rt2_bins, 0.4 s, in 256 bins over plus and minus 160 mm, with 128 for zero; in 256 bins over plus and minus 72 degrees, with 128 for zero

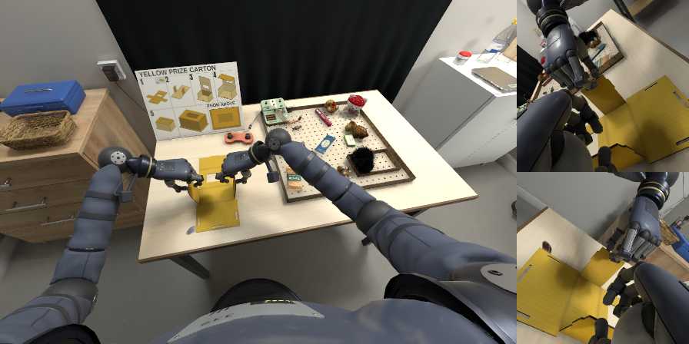R 484 32 835, 1 21 -98, 6 98 21, 8, tips 17 31 105, 18 65 107, 6 43 74, -10 40 66, -21 39 60. L 480 164 836, 3 -20 -98, -12 97 -20, 8, tips 17 -31 106, 18 -65 107, 6 -44 74, -10 -40 66, -22 -39 60. Head -7 54. Camera 122 -9 1390, 58 -7 -81, -13 -99 0

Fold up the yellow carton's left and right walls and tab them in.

0 127 133 119 128 128 128 223 128 126 129 128 128 128 128 128 128 128 128 128 128 128 128 127 123 119 128 128 128 225 128 130 129 128 128 128 128 128 128 128 128 128 128 128 128 128 128
